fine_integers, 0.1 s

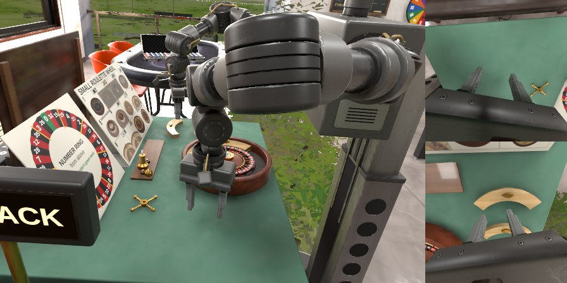R 554 -307 88, -1 0 -100, 23 -97 0, 44. L 398 321 118, 0 0 -100, 96 -26 0, 60. Base. Camera 387 861 557, 1 -89 -45, -100 -4 6
55424,-30746,8804,-31186,-3672,97,4372,39788,32099,11780,24936,19053,9,5988,0,0,0

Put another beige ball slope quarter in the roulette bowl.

57699,-32440,8398,-31422,-1364,-17,4372,39787,32119,11750,24935,19055,2,5988,1,0,-5
